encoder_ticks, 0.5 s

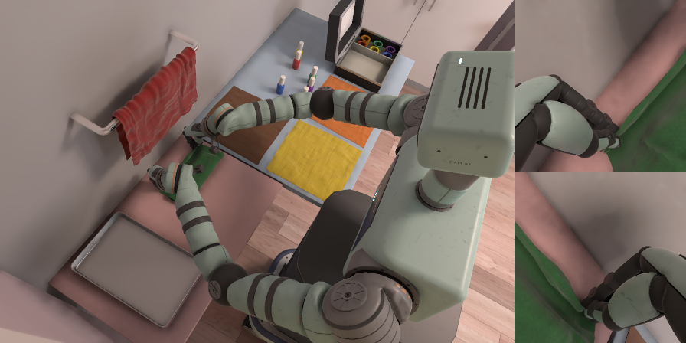R joints 57 26 -53 68 46 -65 63, 626 -96 18, 4 1 -100, 99 14 4, 0, tips 12 33 104, 18 37 104, 4 32 102. L joints 49 13 -32 66 34 -72 53, 625 74 18, 4 -1 -100, -99 13 -4, 0, tips 13 -31 105, 18 -40 105, 4 -37 105. Torso joints 268. Base. Camera 219 419 969, 16 -49 -86, -87 -48 11
2692,2347,1449,2825,2573,1309,2770,0,12,33,104,18,37,104,4,32,102,2610,2198,1687,2796,2433,1224,2649,0,13,-31,105,18,-40,105,4,-37,105,268,0,0,2048

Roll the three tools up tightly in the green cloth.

2697,2346,1450,2815,2577,1313,2762,50,13,6,105,18,72,104,4,66,105,2616,2197,1688,2786,2435,1230,2644,48,12,-8,104,17,-71,105,3,-67,105,268,0,0,2048
